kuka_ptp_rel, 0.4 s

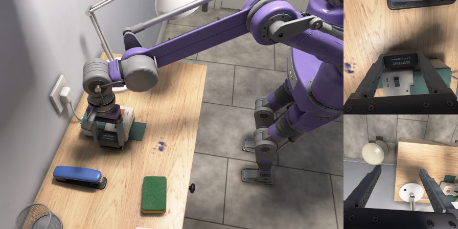R joints -31 10 92 -2 86 31, 409 65 291, 0 0 -100, 0 100 0, 80. L joints 21 57 104 -5 82 -111, 632 464 55, 2 14 -99, 100 0 2, 63. Torso joints 324. Camera 373 865 805, 10 -57 -82, -98 -18 0

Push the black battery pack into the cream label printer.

R: PTP_REL {A1 0.01, A2 0.05, A3 0.01, A4 0.01, A5 0.01, A6 -0.02}
L: PTP_REL {A1 -0.30, A2 0.14, A3 0.88, A4 -0.05, A5 0.04, A6 0.30}
L: GRIP(53.0)
